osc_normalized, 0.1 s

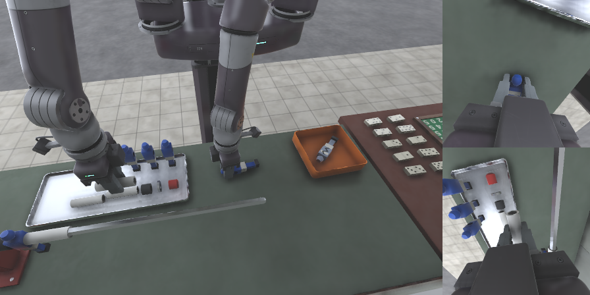R 445 -332 952, 1 0 -100, 100 0 1, 23. L 369 -61 817, 0 -1 -100, -99 -10 0, 29. Base. Camera 733 -126 1390, -62 9 -78, 16 99 -2

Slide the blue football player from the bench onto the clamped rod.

[0.000, 0.000, 0.000, 0.000, 0.000, 0.000, 0.64, 0.002, 0.002, 0.056, 0.001, -0.004, 0.001, 0.55, 0.000, 0.000, 0.000]
